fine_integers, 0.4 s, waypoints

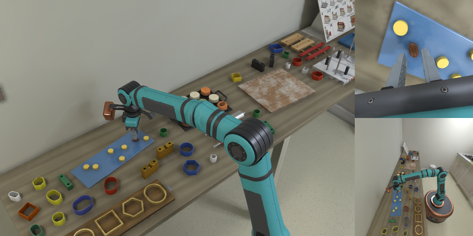R 786 -180 48, 0 0 -100, -39 92 0, 26. Camera 78 742 1181, 35 -65 -67, -88 -48 0
78649,-17965,4837,6291,-30777,-18,2638

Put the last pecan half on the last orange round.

78629,-17989,2258,6297,-30803,-44,2638
